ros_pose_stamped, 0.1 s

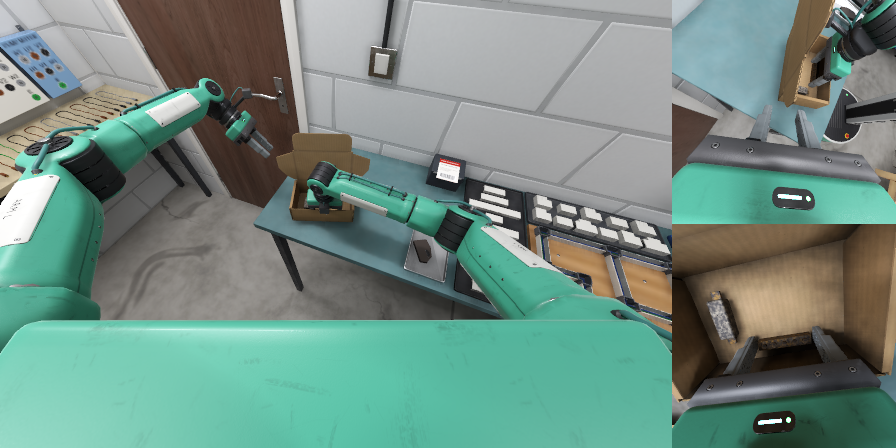R 614 35 17, 17 -1 -99, -5 -100 0, 82. L 746 230 186, -14 -64 -76, -99 4 15, 35. Base. Head 0 56. Camera 128 2 671, 56 0 -83, 0 -100 0
right_pose: {position: {x: 0.6142, y: 0.0348, z: 0.0170}, orientation: {x: 0.996, y: -0.025, z: 0.084, w: 0.002}}
right_gripper: {position: 0.0817}
left_pose: {position: {x: 0.7465, y: 0.2297, z: 0.1861}, orientation: {x: 0.669, y: -0.657, z: 0.185, w: 0.294}}
left_gripper: {position: 0.0354}
base: {forward: 0.0000, left: 0.0000, turn_left: 0.000}
head: {pan: -0.001, tilt: 0.978}

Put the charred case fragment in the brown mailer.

right_pose: {position: {x: 0.6143, y: 0.0345, z: 0.0171}, orientation: {x: 0.996, y: -0.025, z: 0.084, w: 0.002}}
right_gripper: {position: 0.0897}
left_pose: {position: {x: 0.7466, y: 0.2292, z: 0.1861}, orientation: {x: 0.669, y: -0.657, z: 0.185, w: 0.294}}
base: {forward: -0.0001, left: 0.0000, turn_left: 0.000}
head: {pan: -0.002, tilt: 0.979}
